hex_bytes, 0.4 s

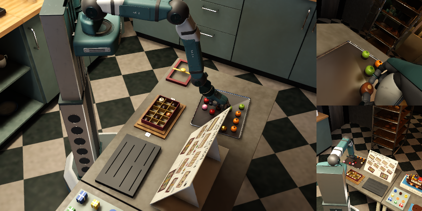R 335 1216 1183, 8 98 18, 92 0 -40, 12, tips 17 26 106, 18 64 107, 6 43 71. Base. Camera 1231, 1 71 70, 100 -2 0

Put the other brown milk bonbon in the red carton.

80A7FF7C9800800800E4B8008008008008008008008017DE800800800
